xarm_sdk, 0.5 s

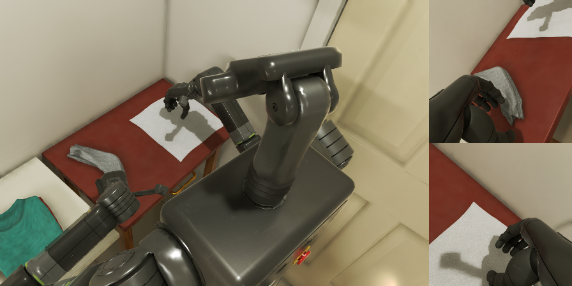R 521 -262 846, 0 0 -100, 98 21 0, 38, tips 15 20 124, 21 73 126, 4 73 125, -13 74 122, -27 75 109. L 349 64 840, 9 -4 -99, -93 36 -10, 46, tips 15 -16 125, 21 -77 125, 4 -77 126, -12 -78 122, -27 -80 109. Base. Camera -116 290 1699, 41 -51 -76, -66 -74 14
right.set_servo_cartesian([520.7, -262.0, 846.1, -180.0, 0.2, 102.3])
right.set_gripper_position(338)
right.move_thumb(14.6, 20.0, 124.4)
right.move_index(21.0, 73.3, 125.6)
right.move_middle(3.6, 73.0, 124.9)
right.move_ring(-12.7, 73.6, 121.6)
right.move_little(-27.3, 75.4, 109.1)
left.set_servo_cartesian([349.4, 63.8, 839.5, -174.2, -0.2, -111.3])
left.set_gripper_position(408)
left.move_thumb(15.0, -16.1, 124.5)
left.move_index(20.6, -77.0, 125.2)
left.move_middle(4.5, -77.2, 125.6)
left.move_ring(-12.2, -77.9, 122.0)
left.move_little(-27.5, -79.6, 109.4)
base.move(0.0, 0.0, 0.0)

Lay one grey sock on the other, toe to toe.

right.set_servo_cartesian([520.6, -262.2, 846.1, -180.0, 0.2, 102.3])
right.set_gripper_position(335)
right.move_thumb(14.6, 19.9, 124.7)
right.move_index(21.0, 73.4, 125.6)
right.move_middle(3.7, 73.7, 125.8)
right.move_ring(-12.7, 73.1, 121.3)
right.move_little(-27.2, 75.5, 109.0)
left.set_servo_cartesian([362.3, 52.0, 819.0, -174.2, -0.2, -111.3])
left.set_gripper_position(407)
left.move_thumb(15.3, -16.3, 124.2)
left.move_index(20.6, -77.1, 125.2)
left.move_middle(4.5, -77.7, 125.5)
left.move_ring(-12.1, -77.9, 121.9)
left.move_little(-27.5, -79.4, 109.1)
base.move(-0.2, 0.2, 0.0)
